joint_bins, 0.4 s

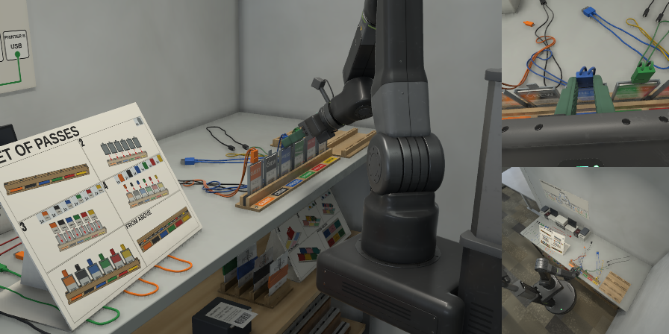R joints 37 23 116 92 41 -128, 459 -115 1020, 80 21 -55, 26 -96 1, 20. Torso joints 493. Base. Camera -509 957 1413, 68 -66 -31, -70 -72 0

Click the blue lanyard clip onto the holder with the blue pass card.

128 128 128 128 128 128 79 128 128 128 128
